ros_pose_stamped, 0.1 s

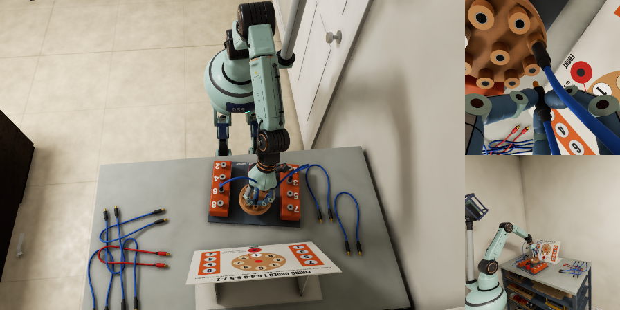R 601 -11 157, 36 -18 -92, 93 -4 37, 8, tips 0 -13 143, 10 5 142, -11 5 143. Base. Camera 1010 -122 1213, -49 4 -87, 8 100 0
pose: {position: {x: 0.6012, y: -0.0112, z: 0.1568}, orientation: {x: 0.717, y: 0.667, z: 0.070, w: 0.192}}
gripper: {position: 0.0085}
thumb: {thumb_x: 0.0000, thumb_y: -0.0134, thumb_z: 0.1435}
index: {index_x: 0.0097, index_y: 0.0054, index_z: 0.1423}
middle: {middle_x: -0.0109, middle_y: 0.0055, middle_z: 0.1429}
base: {forward: 0.0000, left: 0.0000, turn_left: 0.000}

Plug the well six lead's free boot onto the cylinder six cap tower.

pose: {position: {x: 0.6012, y: -0.0109, z: 0.1554}, orientation: {x: 0.716, y: 0.667, z: 0.070, w: 0.192}}
gripper: {position: 0.0128}
thumb: {thumb_x: 0.0000, thumb_y: 0.0075, thumb_z: 0.1304}
index: {index_x: -0.0153, index_y: -0.0086, index_z: 0.1223}
middle: {middle_x: 0.0161, middle_y: -0.0093, middle_z: 0.1219}
base: {forward: 0.0000, left: -0.0001, turn_left: 0.000}
